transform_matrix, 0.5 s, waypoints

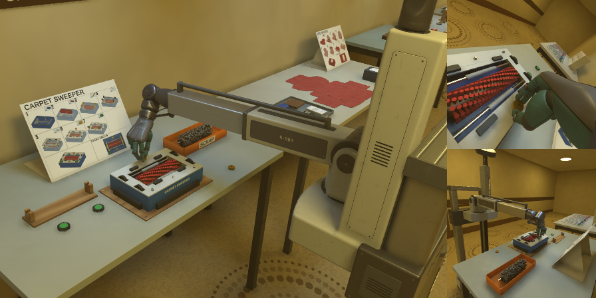R 782 143 97, 0 0 -100, -30 95 0, 21, tips 15 29 122, 24 65 123, 6 66 123, -8 29 65, -17 31 57. Base. Camera -285 1101 912, 52 -71 -48, -78 -62 8
matrix: -0.953 -0.304 -0.005 0.782 -0.304 0.953 0.000 0.143 0.004 0.001 -1.000 0.097; gripper: 0.021; thumb: 0.015 0.029 0.122; index: 0.024 0.065 0.123; middle: 0.006 0.066 0.123; ring: -0.008 0.029 0.065; little: -0.017 0.031 0.057
base: 0.000 0.000 0.000

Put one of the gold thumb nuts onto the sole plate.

matrix: -0.953 -0.304 -0.004 0.782 -0.304 0.953 0.000 0.143 0.004 0.001 -1.000 0.089; gripper: 0.006; thumb: 0.016 0.038 0.119; index: 0.023 0.061 0.122; middle: 0.006 0.062 0.122; ring: -0.008 0.029 0.063; little: -0.016 0.031 0.058
